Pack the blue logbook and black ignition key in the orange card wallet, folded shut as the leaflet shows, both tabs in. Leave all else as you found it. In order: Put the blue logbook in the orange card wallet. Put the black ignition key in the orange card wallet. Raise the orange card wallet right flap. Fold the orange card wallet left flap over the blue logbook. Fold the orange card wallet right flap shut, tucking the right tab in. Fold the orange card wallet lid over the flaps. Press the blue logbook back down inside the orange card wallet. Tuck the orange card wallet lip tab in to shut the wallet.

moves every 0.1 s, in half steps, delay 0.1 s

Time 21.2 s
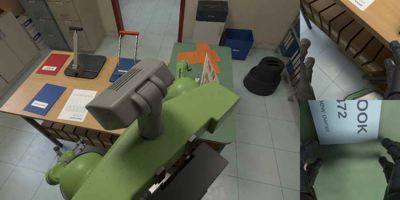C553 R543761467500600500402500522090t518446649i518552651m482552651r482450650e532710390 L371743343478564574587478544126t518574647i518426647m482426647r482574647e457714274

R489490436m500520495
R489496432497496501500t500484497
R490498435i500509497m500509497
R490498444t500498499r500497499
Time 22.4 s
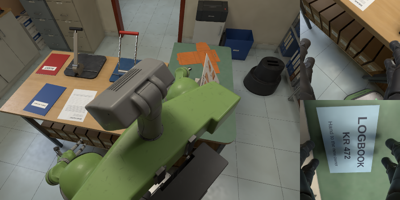C553 R540759447500600500402500519119t518433647i518567647m482567647r482433647e529716373 L371743343478564574587478544126t518574647i518426647m482426647r482574647e457714274

R502534496
R502532496
R501520498
hold
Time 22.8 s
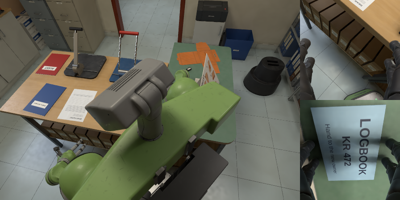C553 R540766447500600500402500519119t518433647i518567647m482567646r482433647e529718372 L371743343478564574587478544126t518574647i518426647m482426647r482574647e457714274

R499502497
hold
Rt500503499i500497500m500497500r500503500
Rt500509500i500491500m500491500r500509500
Rt500512500i500487500m500487500r500512500
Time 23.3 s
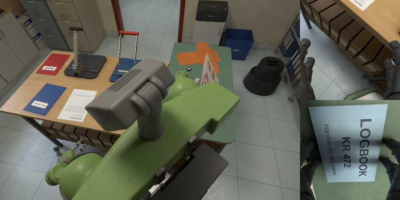C553 R540766447500600500402500519114t518435646i518566646m482565646r482435646e529718372 L371743343478564574587478544126t518574647i518426647m482426647r482574647e457714274

Rt500511500i500487500m500487500r500513500
Rt500508500i500494500m500494500r500506500
Rt500497501i500496501m500496501r500504501
Rt500501502i500488502m500488502r500511502
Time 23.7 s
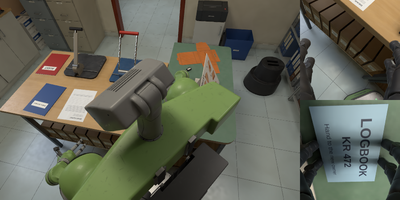C553 R540766447500600500402500519102t518441646i518559646m482559646r482441646e529718372 L371743343478564574587478544126t518574647i518426647m482426647r482574647e457714274

Rt500507502i500481502m500480502r500518502
Rt500510501i500479501m500479501r500522501
Rt500510501
Ri500481501
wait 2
R502484496
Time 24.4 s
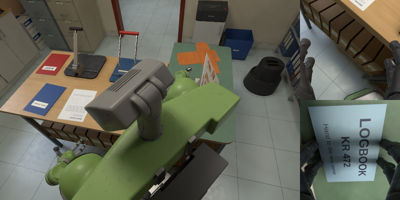C553 R540766447500600500402500519100t518440647i518557646m482557646r482441646e529718372 L371743343478564574587478544126t518574647i518426647m482426647r482574647e457714274

R501464494
R495442488500500500500e498488499
R485436472
R470452444501504503500
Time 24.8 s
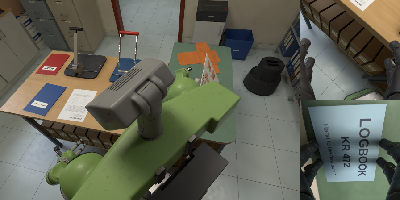C553 R539758445500600500402500519100t518440647i518556646m482557647r482441646e528716371 L371743343478564574587478544126t518574647i518426647m482426647r482574647e457714274

R455474417501506503500
R446488403501506503500
R446492403501506503500
R445494405500506504500
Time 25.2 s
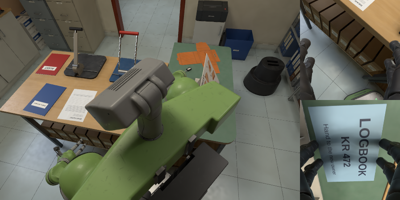C553 R529753429499600502403498523100t518440647i518556646m482557647r482441646e525716353 L371743343478564574587478544126t518574647i518426647m482426647r482574647e457714274

R442494406498506504500
R439494409500506504500
R501498498500500500500
hold
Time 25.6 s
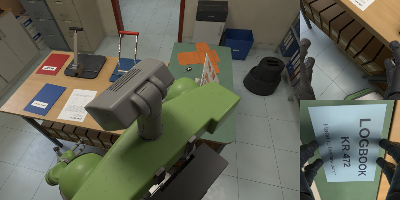C553 R519751412498600504404497527100t518440647i518556646m482557647r482441646e525715338 L371743343478564574587478544126t518574647i518426647m482426647r482574647e457714274

hold
hold
hold
L504498497t500499500i500501500m500501500r500499500
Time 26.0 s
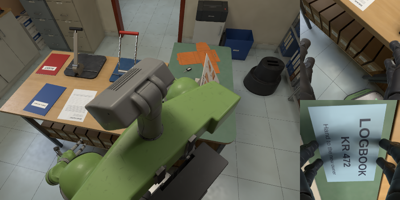C553 R522752417498600503403497525100t518440647i518556646m482557647r482441646e524715342 L371743343478564574587478544126t518574647i518426647m482426647r482574647e457714274

L513492506499508502500t500494500i500506500m500506500r500494500
L527484522497516505500t500488500i500512500m500512500r500488500
L545472543494528508500t500489500i500512500m500512500r500488500
R502500501 L562462558493538510500t500491500i500511500m500511500r500489500
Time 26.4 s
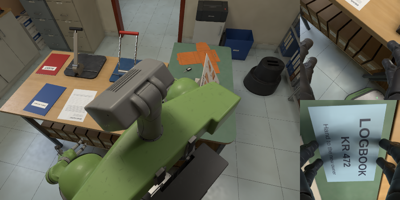C553 R522751417498600503403497525100t518440647i518556646m482557647r482441646e524715342 L375741346482565574591481538114t518565647i518435647m482435647r482565647e456713274

L570456565495542511500t500494500i500504500m500504500r500496500
L574456566496544512500t500495500i500504500m500504500r500496500
L574456566499546511500i500500499m500500499r500500499
L572456565499546511500t500497501i500515501m500515501r500485501
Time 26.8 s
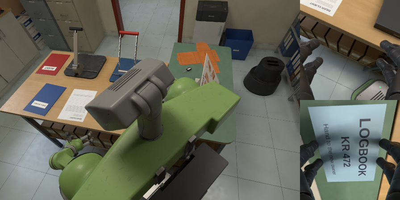C553 R522752417498600503403497525100t518440647i518556646m482557647r482441646e524715343 L390733360499567574599491510098t518557647i518442647m482442647r482558647e452711275

L570456565502544510500t500502500i500501500m500501500r500499500
L569458564502544510500t500499500i500502500m500502500r500498500
L557466551503536508500t500487499i500517499m500517499r500483499
L539476533504524504500t500499499i500499499m500499499r500501499
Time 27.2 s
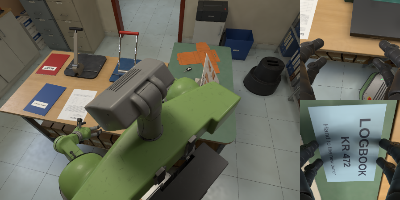C553 R522752417498600503403497525100t518440647i518556646m482557647r482441646e524715342 L403725372515568572598497483093t518556647i518447647m482447647r482553647e448709279

L520488514504512502500t500501500
Lt500506500i500489500m500489500r500511500
hold
Li500498500m500498500r500502500
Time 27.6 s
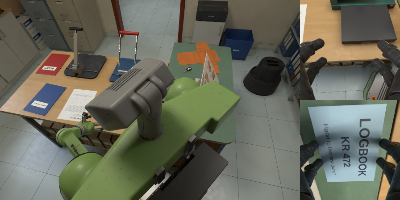C553 R522752417498600503403497525100t518440647i518556646m482557647r482441646e524715342 L408722377521567571596500472091t518554647i518447647m482447647r482553647e446708282

L501498498
hold
B498500502
L501500498 B494500507
B486499515
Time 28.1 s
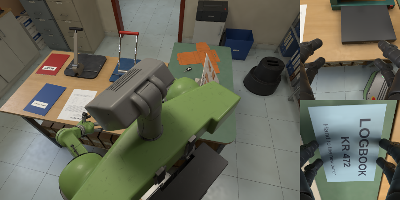C553 R522752417498600503403498525100t518440647i518556646m482557647r482441646e525715342 L408722377521567571596500472092t518554647i518446647m482446647r482554647e447708281

B478498523
B471498530
B464497537
B458496545
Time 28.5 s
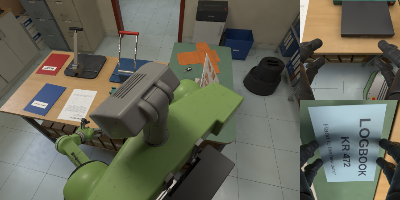C553 R520752411498600503402497518100t518440647i518556646m482557647r482441646e529715336 L410722363516567573598500479092t518554647i518446647m482446647r482554647e457708268

B451495552
B446494557
B442493562
B438493567
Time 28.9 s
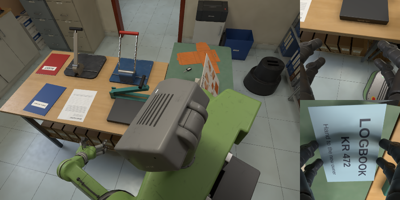C553 R518752399498600502400498503100t518440647i518556646m482557647r482441646e539715326 L416722334504567574600500494092t518554647i518446647m482446647r482554647e479708248

B433492571
B430492574
B428491576
B428491577
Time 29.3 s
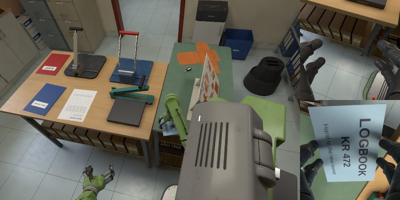C553 R519752383497600502402498482100t518440647i518556646m482557647r482441646e555715315 L433722298489567574599500515092t518554647i518446647m482446647r482554647e512708226

B427490578
B427491578
B428491577
B430491575
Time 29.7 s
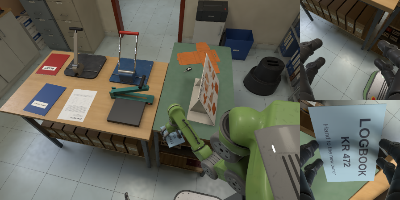C553 R523752366497600501408498460100t518440647i518556646m482557647r482441646e573715308 L458722264472567569593500537092t518554647i518446647m482446647r482554647e552708211

B433492572
B436493568
B440493564
B445494558
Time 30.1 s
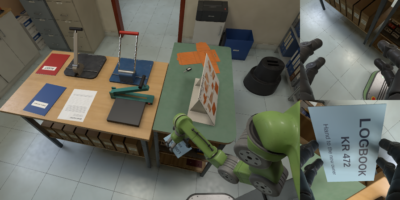C553 R530751351496600501419497442100t518440647i518556646m482557647r482441646e591715306 L488722238458567562583500556092t518554647i518446647m482446647r482554647e589708206

B450495553
B456496547
B462496541
B469497533
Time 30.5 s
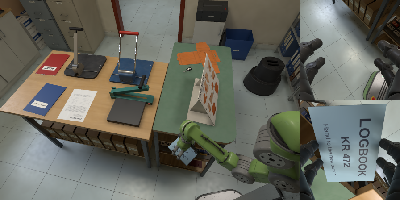C553 R537751342496600500428497430100t518440647i518556646m482557647r482441646e603715306 L513722224450567555574500567092t518554647i518446647m482446647r482554647e616708207

B476498525
B484499517
B492500509
B495500502
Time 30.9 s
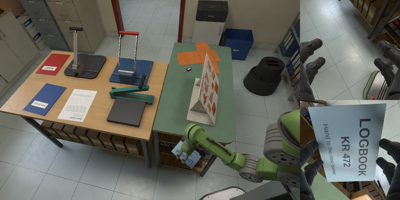C553 R541751339496600500433497426100t518440647i518556646m482557647r482441646e608715306 L524721219446567551569500572092t518554647i518446647m482446647r482554647e626708209

B490501496
B480503491
B470505487
B460507483
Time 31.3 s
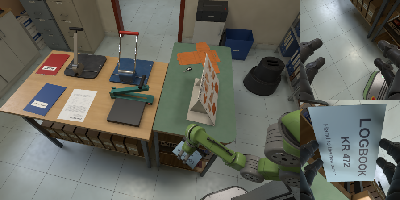C553 R545752341497600500432498427100t518440647i518556646m482557647r482441646e616715308 L527723221448567552570500571092t518554647i518446647m482446647r482554647e632708210

B451508480
B443510477
B438511474
B435511472
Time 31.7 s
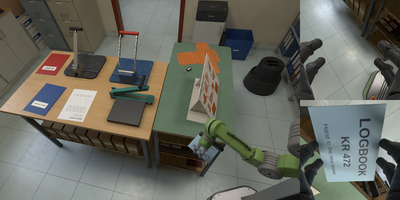C553 R570752348496600500428497430100t518440647i518556646m482557647r482441646e635715311 L545722230450567555574500567092t518554647i518446647m482446647r482554647e646708213

B433511472
B432512472
B434512472
B437511474
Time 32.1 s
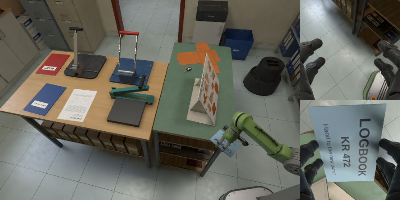C553 R609752357497600500422497437100t518440647i518556646m482557647r482441646e674715314 L573722242455567559580500560092t518554647i518446647m482446647r482554647e676708215

B443510476
B449509479
B457507482
B466505486
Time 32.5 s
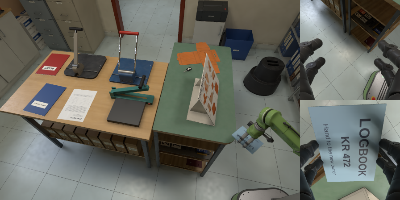C553 R640751361496600500418497443100t518440647i518556646m482557647r482441646e699715314 L597721248459567562584500555092t518554647i518446647m482446647r482554647e694708215

B477503490
B488502495
B496500498
B499497500
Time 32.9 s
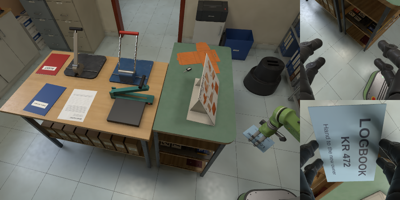C553 R651751362496600500417497445100t518440647i518556646m482557647r482441646e707715314 L605721250460567563585501553092t518554647i518446647m482446647r482554647e700708215

B499492501
B498488501
B497484501
B495480501
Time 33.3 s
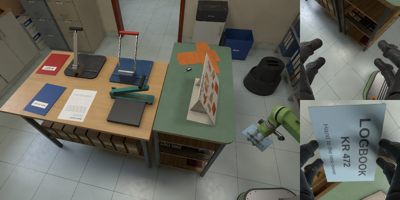C553 R650752365497600501417498445100t518440647i518556646m482557647r482441646e707715319 L604722253461567563585500553092t518554647i518446647m482446647r482554647e701708220

B494476502
B494472502
B494469502
B493465502
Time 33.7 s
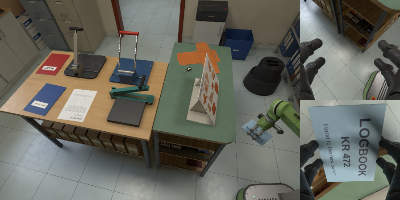C553 R652751375496600501417497444100t518440647i518556646m482557647r482441646e709715330 L607722263460567563585500553092t518554647i518446647m482446647r482554647e703708231

B492461503
B491457503
Ri500483501m500481501r500523502 B490455503
B489452503
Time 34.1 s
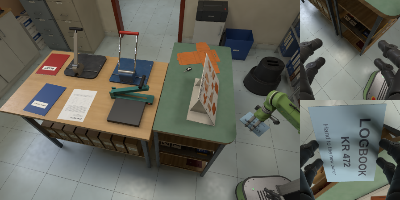C553 R654752391497600501418498443100t518440647i518556646m482557647r482441646e712715347 L609722279460567563584500554092t518554647i518446647m482446647r482554647e707708248

B489449503
B489445504
B488443504
B487441504
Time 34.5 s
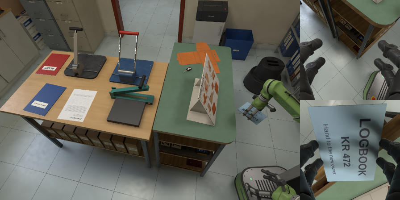C553 R656751413496600501418497443100t518440647i518556646m482556647r482441647e715715370 L613722300459567562584500555092t518554647i518446647m482446647r482554647e711708271

B487439504
B487436504
B486435504
B486433505
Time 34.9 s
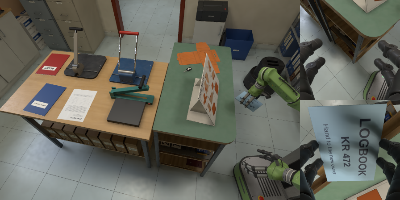C553 R659752438496600500419497442100t518440647i518556646m482556647r482441647e719715396 L617722325458567562583500556092t518554647i518446647m482446647r482554647e715708297

B486432505
B486430505
B485430504
B485429505
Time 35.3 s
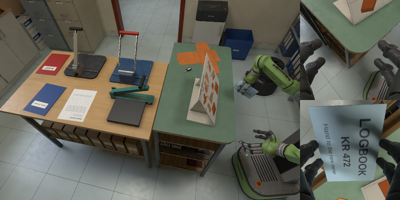C553 R662752466497600500420497441100t518440647i518556646m482556647r482441647e722715425 L622722353458567561582500557092t518554647i518446647m482446647r482554647e720708326

B485429505
B485429505
B485429504
B485429505
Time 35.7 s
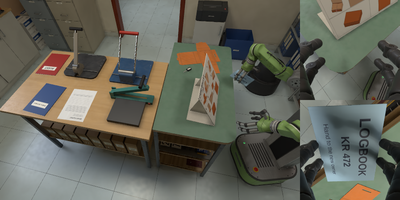C553 R665752496497600500420497439100t518440647i518556646m482556647r482441647e725715455 L626722381457567560581500558092t518554647i518446647m482446647r482554647e725708356

B485429505
B485430505
B485431504
B486433504
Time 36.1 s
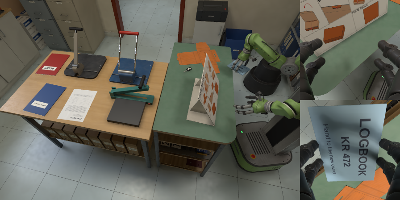C553 R666752521497600500421497438100t518440647i518556646m482556647r482441647e727715478 L629722406456567560581500559092t518554647i518446647m482446647r482554647e728708378

B486434504
B487436505
B487438505
B487440504
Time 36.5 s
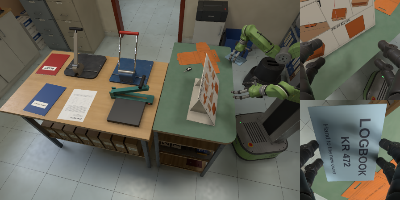C553 R668752552496600500422497437100t518440647i518556646m482556647r482441647e730715512 L633722436455567559580500560092t518554647i518446647m482446647r482554647e732708413

B487442503
B489445503
B489447504
B490450504
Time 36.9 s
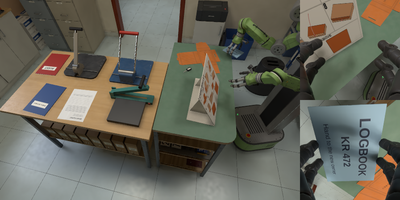C553 R670752575496600500423497437100t518440647i518556646m482556647r482441647e731715536 L635722460454567559579500561092t518554647i518446647m482446647r482554647e735708437

B490454503
B491457503
B491460503
B492463502
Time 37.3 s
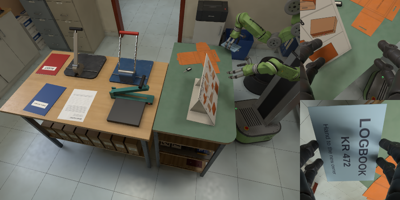C553 R670752594497600500423497436100t518440647i518556646m482556647r482441647e732715555 L637722478454567558578500562092t518554647i518446647m482446647r482554647e736708455

B493467502
B494471502
B495475502
B495479501
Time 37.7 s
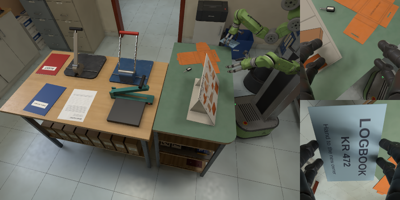C553 R670752607497600500424497435100t518440647i518556646m482556647r482441647e733715567 L638722491454567558578500562092t518554647i518446647m482446647r482554647e738708468

B496483501
B497486501
B498490501
hold
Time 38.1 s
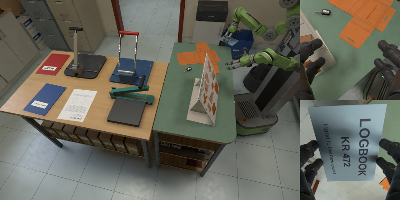C553 R671752614496600500424497435100t518440647i518556646m482556647r482441647e733715574 L638722498453567558578500563092t518554647i518446647m482446647r482554647e738708474

hold
hold
R488498485500504500500
R470500476500510500500e490488506 Le500502500
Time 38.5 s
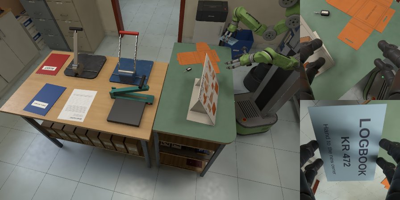C553 R670752614497600500424497435100t518440647i518556646m482556647r482441647e733715574 L638722498453567558578500563092t518554647i518446647m482446647r482554647e738708475

R446502461500518500500
R429504449500524500500
R421504440498526499500
R417502438498526499500
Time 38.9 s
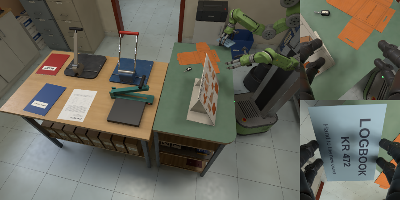C553 R658753605498600501415498447100t518440647i518556646m482556647r482441647e726712577 L638722498453567558578500563092t518554647i518446647m482446647r482554647e738709475

R416502435500526500500
R416502435500528500500
R416502435499528502500
R417502438499528502500
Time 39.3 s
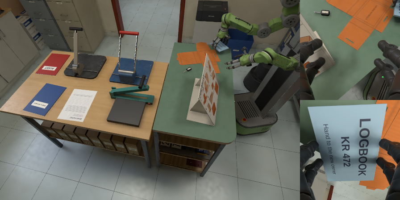C553 R640754592500600501407500464100t518440647i518556646m482556647r482441647e712708577 L638722498453567558578500563092t518554647i518446647m482446647r482554647e738709475

R417502438497528501500
R417504438497526501500e423484488
R422510441499524502500e427490485 Le496504498
R432520448499522502500
